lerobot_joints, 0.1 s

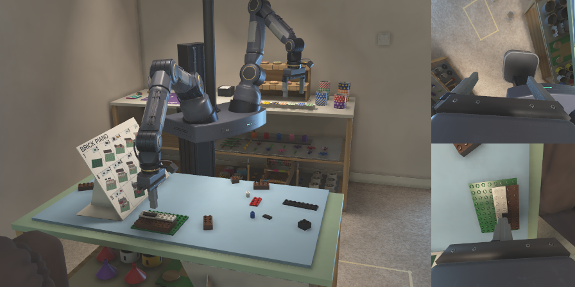R joints 45 56 -11 55 -5 54 -76, 427 -643 92, 0 0 -100, 47 -88 0, 0. L joints 25 -9 21 132 -20 57 7, 272 263 317, 0 0 -100, 0 -100 0, 110. Torso joints 580. Base. Camera 1549 -1301 719, -73 61 -31, 65 76 -3
{"right_j1.pos": 45.4, "right_j2.pos": 56.1, "right_j3.pos": -10.7, "right_j4.pos": 54.9, "right_j5.pos": -4.8, "right_j6.pos": 53.8, "right_j7.pos": -76.0, "right_grip.pos": 0, "left_j1.pos": 24.9, "left_j2.pos": -8.9, "left_j3.pos": 20.5, "left_j4.pos": 131.9, "left_j5.pos": -20.3, "left_j6.pos": 56.6, "left_j7.pos": 6.7, "left_grip.pos": 100, "t1.pos": 580.1, "forward.pos": 0.0, "left.pos": 0.0, "turn_left.pos": 0.0}

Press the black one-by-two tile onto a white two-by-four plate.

{"right_j1.pos": 38.6, "right_j2.pos": 54.0, "right_j3.pos": -12.6, "right_j4.pos": 59.5, "right_j5.pos": -5.0, "right_j6.pos": 52.9, "right_j7.pos": -66.8, "right_grip.pos": 26, "left_j1.pos": 24.9, "left_j2.pos": -8.9, "left_j3.pos": 20.5, "left_j4.pos": 131.9, "left_j5.pos": -20.3, "left_j6.pos": 56.6, "left_j7.pos": 6.7, "left_grip.pos": 100, "t1.pos": 580.3, "forward.pos": 0.1, "left.pos": 0.3, "turn_left.pos": 0.0}
